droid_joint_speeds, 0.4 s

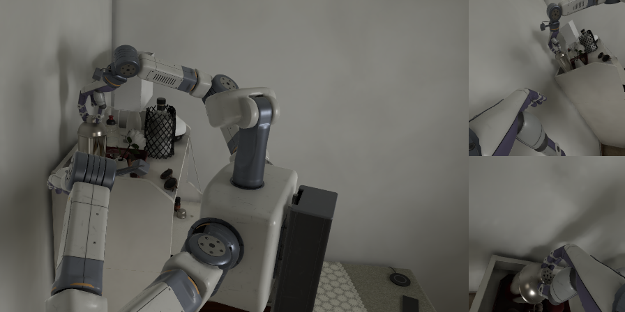R joints -50 136 78 89 88 -82 51, 607 -242 562, 3 0 -100, 99 -13 3, 27, tips 15 27 124, 24 67 125, 6 70 125, -10 42 56, -22 42 51. L joints 107 84 -60 136 111 -66 24, 360 199 533, 20 -25 -95, -73 60 -32, 96, tips 15 12 123, 21 -106 124, 4 -106 125, -13 -107 122, -28 -104 102. Torso joints 732. Base. Camera -154 961 1039, 23 -90 -37, -95 -28 11

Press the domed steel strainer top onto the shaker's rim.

[0.00, 0.00, 0.00, 0.00, 0.00, 0.00, 0.00, 0.65, -0.004, -0.054, 0.012, 0.004, 0.035, 0.006, 0.000, 0.031, 0.007, 0.000, 0.000, 0.000, 0.000, 0.000, 0.000, 0.00, 0.00, 0.00, 0.00, 0.00, 0.00, 0.00, 0.00, 0.000, 0.000, 0.000, 0.000, 0.000, 0.000, 0.000, 0.000, 0.000, 0.000, 0.000, 0.000, 0.000, 0.000, 0.000, 0.000, 0.000, 0.000, 0.000]
